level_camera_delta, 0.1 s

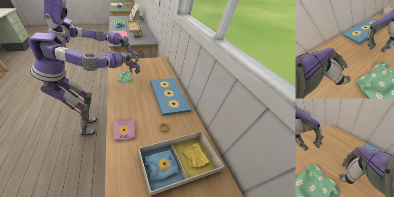R -105 734 1112, -18 96 24, 92 7 39, 26, tips 15 26 124, 21 67 125, 4 68 125, -12 68 122. L -130 733 1271, -11 95 -28, -99 -9 9, 27, tips 15 -26 125, 21 -68 126, 4 -67 126, -12 -68 122. Base. Camera 841, 3 70 71, 100 -4 0

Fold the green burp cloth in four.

R498499499500501500509t500493500i500506500m500506500r500506500 L499499501500500500499t500501499i500500500m500499499r500500500
